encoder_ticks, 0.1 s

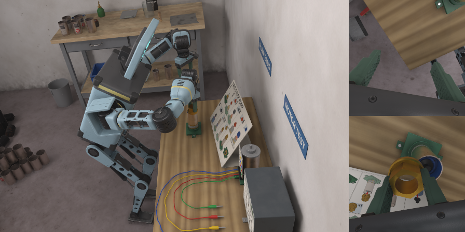R joints 129 19 -81 97 101 -101 -141, 471 -42 193, 0 0 -100, -66 75 0, 43. L joints 142 45 -79 115 -64 107 -138, 405 194 273, 0 1 -100, -56 -83 -1, 81. Torso joints 369. Base. Camera 744 -1455 1256, -21 77 -61, 98 17 -12
3520,2266,1126,3157,3193,901,440,43,3663,2562,1147,3359,1321,3264,472,81,369,0,0,2048

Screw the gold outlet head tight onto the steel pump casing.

3516,2214,1126,3144,3187,908,379,33,3665,2560,1148,3359,1323,3266,474,81,368,0,0,2048
